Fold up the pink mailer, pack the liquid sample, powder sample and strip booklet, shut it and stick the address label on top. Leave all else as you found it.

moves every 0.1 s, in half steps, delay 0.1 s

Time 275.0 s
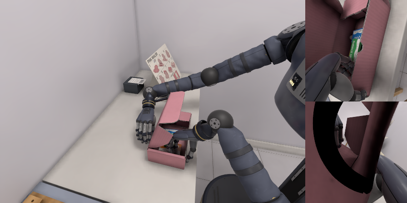C534 R493624363504587451479453415063t515508624i521586626m504585625r488586622l472588609e568579418 L522624340476593470563491423049t516487625i521425625m504422625r488425621l472424609e578612271

Lt499498500i500497500
Ri502499500 L498502498498498500500t500493499i501500500m500501500
R505500497 L501500494496492499500t501482497i500506499m500504499
R507502497 L504500491492488499500t502470494i500512498m500507499
R506502499 L504500491488488498500t502468491i499514497m500507498e486498512
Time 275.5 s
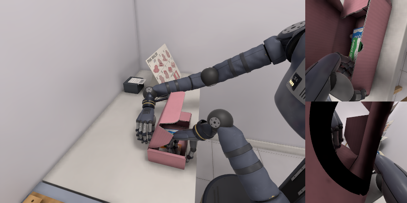C534 R493624362504587451478453415063t515508624i521585626m504585625r488586622l472588609e569579418 L523624339479592467567489426037t517480624i521430624m504425624r488424621l472424609e578612272

L503500494489488496500t501468491i500512498m500508499r500503500l500501500e472494509
L501498496487488496500t501472491i500510498m500509499r500509500l500507500e469492513
L498498498487488496500t501475491i500508498m500508499r500510500l499510500
Ri503500499 L494500501485488495500t501477491i500506499m500507499r500510500l499512500
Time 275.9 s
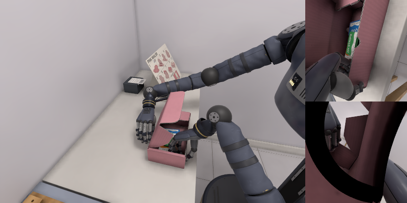C534 R493624363504587451478453415063t515508624i520585626m504585625r488586622l472588609e569579419 L525624337485589456571479433012t518467622i521444621m504436623r488431622l474425609e573611275

L492500501483488493500t500480493r500508500l498512500
L492500501483488493500t500485495i500499501m500502500r500507500
L492502499487488496500t499490497i500496502m500499501
Ri504498501 Lt499495499i500493503m500497502
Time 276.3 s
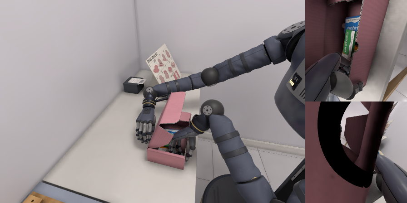C534 R493624362504587451478453415063t515508624i520587625m504585625r488586622l472588609e569579419 L524625337492583445574468441010t516468623i521445622m504439623r488436622l475433609e570610282

L496500499498496500500t499497499i500493502m500496502
Ri503498501 Lt500498499
Lt500498500i500496501m500498501
Lt500499500i500497501
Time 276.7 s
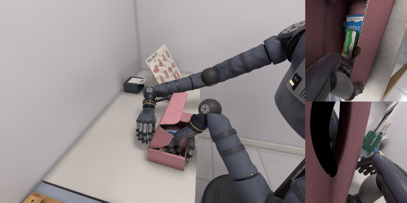C534 R493624362504587451478453415063t515508624i522586626m504585625r488586622l472588609e569579419 L524625337493582444575467442021t515473624i521438624m504436625r488439622l476436609e569610282

L498502500m500499500
Ri501499500 L498506498t500498500i500498501
L498508498t500498500m500499500
Ri500499500 L498512498i501497501
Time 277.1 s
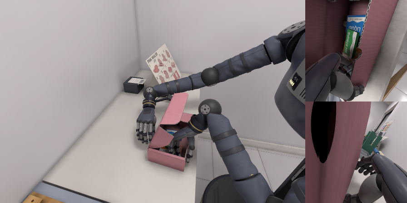C534 R493624362504587451479453414063t515508624i522585626m504585625r488586622l472588609e569579419 L524625337492583444575468442023t515475625i520439624m504435625r488439622l475437609e570610282

L499512496
L499514496t500498499i501495501
hold
hold
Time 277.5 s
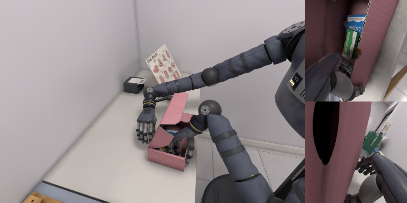C534 R494624362504587451479453414063t515508624i521585625m504585625r488586622l472588609e569579419 L523626337492583444575469442023t515476625i520441623m504434625r488439622l475437609e570610282

Lt500496499
Lt500493499i501495501m500501500
L501510496t501487497i501499500m500502499
L501508496t502477493i500504499m500505498
Ri500499500 L503508494t503467488i500509497m500507498
L503506494t503468488m500506498
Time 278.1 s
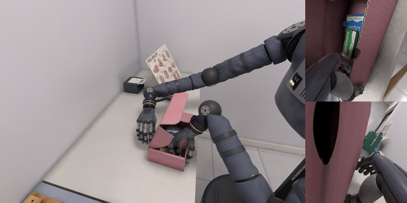C534 R493624362504587451479453414063t515508624i521585625m504585625r488586622l472588609e569579419 L524626336492583444575468442012t515470623i520446622m504439623r488439622l475436609e570610281

L501502496t504470489i500507498m500505499r500502500l497503500
Ri502500500 L498500498498500502500i500505498m500504499r500503500l497505500
L501500496t504475490i500507498m500503500r500504500l497507500
Ri503500500 L501500496t504474489i500510497m500503500r500505499l497507500
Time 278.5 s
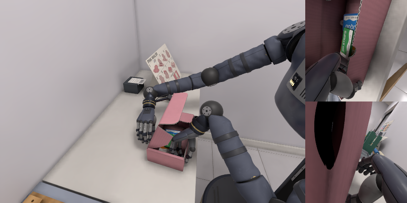C534 R493624362504587451479453415063t515508624i520585625m504585625r488586622l472588609e569579419 L525626336491582443575467442002t515463622i520447622m504445622r488440623l476437609e570610281

L501500494i500511496m500503500r500506499
L501500494t504474488i499513495m500503499l496506500
Lt504473487i499514494m500503499l495505500
Lt504472487r499505499
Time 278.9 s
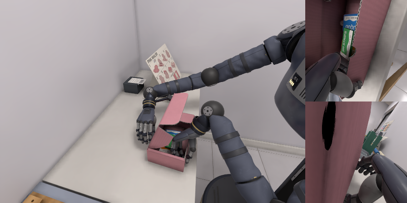C534 R493624362504587451479453414063t515508624i521586625m504585625r488586622l472588609e569579419 L525626335491582443574467442000t515463623i520447623m504448621r488443622l476441610e571610280

Lt504471487i500514494
Lr500502500
hold
Ri501498500
hold
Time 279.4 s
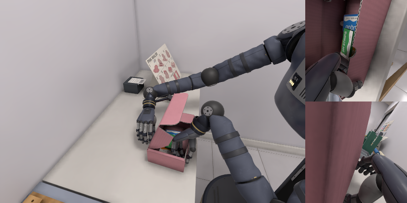C534 R493624362504587451479453414063t515508624i522586625m504585625r488586622l472588609e569579419 L525626335491582443575467442000t515463623i522448624m504449621r488444623l477442610e571610280

L498502498502496498500
L499502496509494494500
L497502495517492487500t504470486i498514493l493502500
L497502493519490485500
L497502493517490487500
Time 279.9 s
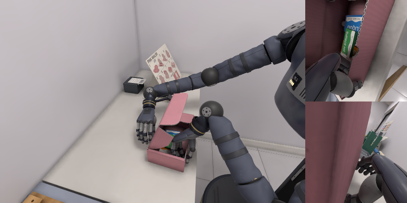C534 R493624362504587451479453414063t515508624i521586625m504585625r488586622l472588609e569579419 L525626336498586449574468442000t515464624i523448624m504449621r488445622l478443609e572611280

Li497515492r499500500l490499501
hold
Ri500498500 Lt505469485l489499501
Li500515493
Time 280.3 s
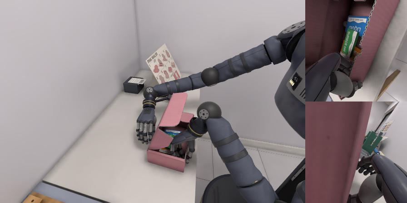C534 R493624362504587451479453414063t515508624i521586625m504585625r488586622l472588609e569579419 L526626335502588453574467442000t514463624i519448623m504449621r487445622l478443609e573611280

R496492499502498500500 Lr500502499l489499501
R484470499504498501500i501498501 Lt506469485i501517492m500502500r500504499l488500502
R474442497510498502500i501499501
R473418493518498503500i500501500e474452518 Lt506470486i500519491l488500501
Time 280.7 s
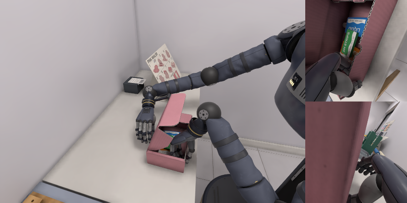C534 R491620362504588453480455413062t515508624i521584626m504585625r488586622l472588609e566576418 L525626335502588453575468442000t515462623i519446624m504450621r487447622l478444609e573611280

R477412484526498505500e472442519
R480424474530496505500 Ll486498501
R484440465531492506500i500501500 Li498518491r500501500
R487460459534490504500
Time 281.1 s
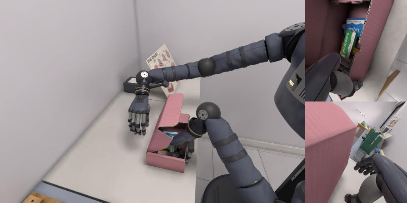C534 R486603359502596471483472406062t515508624i521585625m504585625r488586622l472588609e559563419 L525626335503589454575468442000t516463624i522447624m504451621r487448622l478445609e573611280

R489474457534490502500 Li498520490l485497501
R491484458532490502500
R494492456532490502500
R500504455532490502500
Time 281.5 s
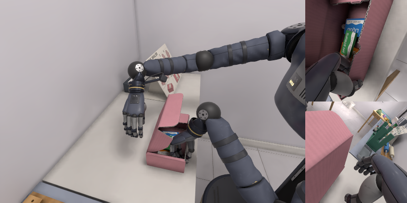C534 R484598351501600496491496400063t515508624i521585626m504585625r488586622l472588609e552553408 L525626335503589454575468442000t516461623i519446624m504451621r487448622l477444609e573611280

R507518461530490501500e482466452
R517536475524492500500e492472478 Lt503471486i500521489l485497501
R521540487514494501500e496488497
R513526496e501502504
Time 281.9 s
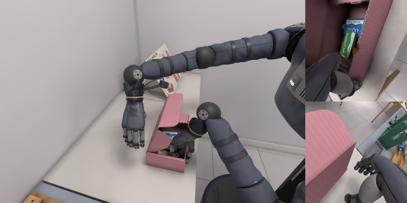C534 R487604344501599516498516401063t515508624i521585626m504585625r488586622l472588609e550548402 L525626335503589454575468442000t517461623i520446624m504451621r487448622l477444609e573611280

Re500500502
R500500500500500500500 Li499520490l484496502
hold
R502504498
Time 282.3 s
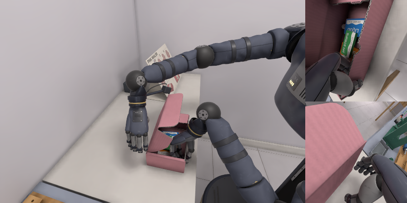C534 R488605344500598517499517402063t515508624i521585626m504585625r488586622l472588609e550548402 L525626335503589454575468442000t517461624i521446624m504451621r487448622l477444609e573611280

R505512497
R507520497 Li499521489l482496501
R507520497
R506516499
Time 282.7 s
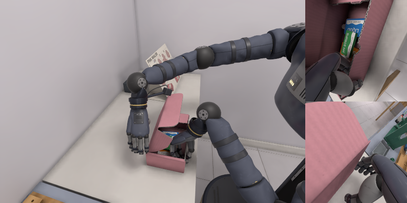C534 R489608344500598517499517402063t515508624i521585626m504585625r488586622l472588609e550550403 L525626335503589454575468442000t517461624i520446624m504451621r487448622l477444609e573611280

R504514501 Li499522488l482495501
R500512502
R500510502
R500512502 Li499519490l481495501
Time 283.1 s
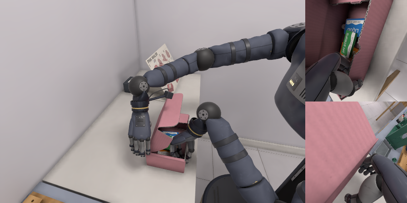C534 R489610344500599517499517401063t515508624i522585625m504585625r488586622l472588609e551551403 L525626335503589454575468442000t517461624i521446624m504451621r487448622l478444609e573611280

hold
Ri499501500 Li499522488
Lt503472486i500524487
hold
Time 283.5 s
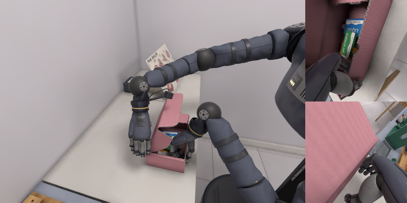C534 R489611343500599516499516401062t515508624i521584625m504585625r488586622l472588609e551552403 L525626335502589454575468442000t516461623i520446624m504451621r487448622l477444609e573611280

R499512506i500502500 Li500521489
R501512508
R502514511
R502516513 Lt502472486i499524487l480495501
R502516513i500500501
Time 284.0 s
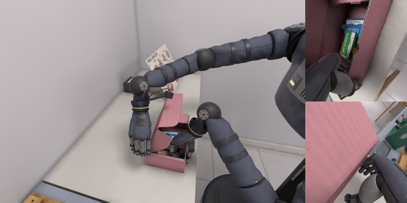C534 R490611344500599516499516401064t515508624i521587625m504585625r488586622l472588609e551552405 L525626335503589454575468442000t516461623i520446624m504451621r487448622l477443609e573611280

Li500521489
Ri500497501
R501518506i501496501
Ri501495501 Li500524487l480495501
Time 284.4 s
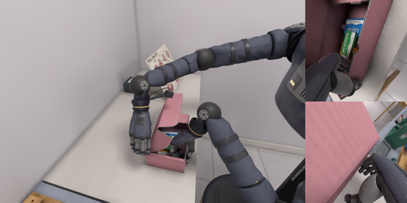C534 R490610345500599515499515401065t515508624i520589625m504585625r488586622l472588609e551552405 L525626335502589454575468443000t516461623i519446624m504451621r487448622l477443609e573611280

Ri501494501
Ri501494501 L498504498503498496500
Ri501493500 L497506495510496492500i500521489l479495501e498500489
L495508493514494488500e495498481
